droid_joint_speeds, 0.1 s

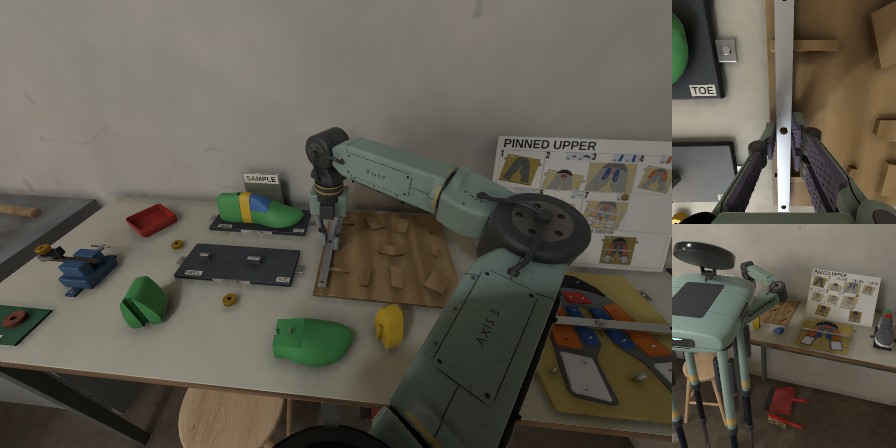R joints 52 106 -87 98 -74 90 56, 739 -11 34, 1 0 -100, -16 -99 0, 18. Torso joints 569. Base. Camera 241 -4 489, 77 -3 -63, -4 -100 0

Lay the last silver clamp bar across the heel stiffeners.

[0.00, 0.09, 0.09, -0.05, 0.10, 0.09, -0.03, 1.00, 0.001, 0.000, 0.000, 0.00]
